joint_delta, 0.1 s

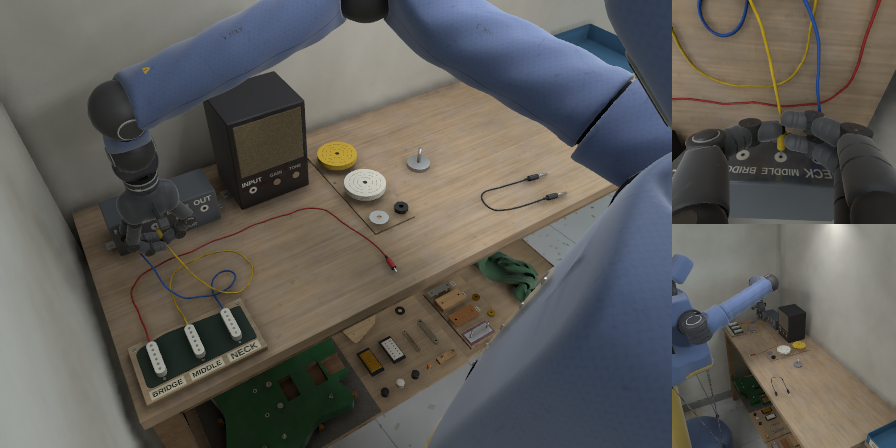R joints 104 -4 -112 78 -70 11 94, 816 215 49, 13 -2 -99, 20 98 0, 0, tips 0 -14 160, 15 6 160, -15 12 160. Torso joints 652. Base. Camera 48 430 821, 52 -48 -71, -68 -74 0

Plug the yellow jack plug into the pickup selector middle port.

R499500499494501501495499t500503498i500499499m500497499 B500500500
